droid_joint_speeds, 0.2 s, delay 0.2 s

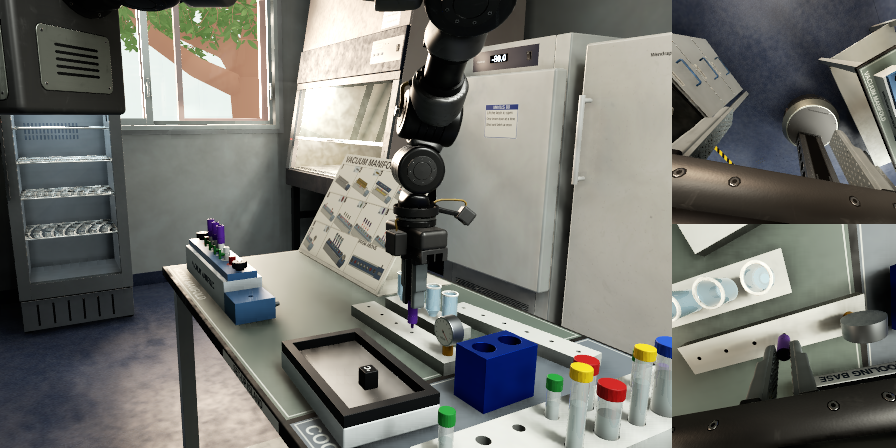R joints 80 82 -123 105 -49 -12 -21, 308 -557 79, 0 0 -100, -76 -65 0, 15. L joints -34 145 29 103 -59 37 145, 504 384 452, 0 0 -100, 0 -100 0, 110. Torso joints 864. Base. Camera -502 -669 362, 94 28 -20, 29 -96 0

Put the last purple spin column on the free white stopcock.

[0.33, -0.02, 0.38, 0.54, -0.76, 0.06, 0.64, 0.92, -0.02, 0.01, 0.00, -0.02, 0.00, 0.01, -0.01, 0.00, 0.000, 0.000, 0.000, 0.00]
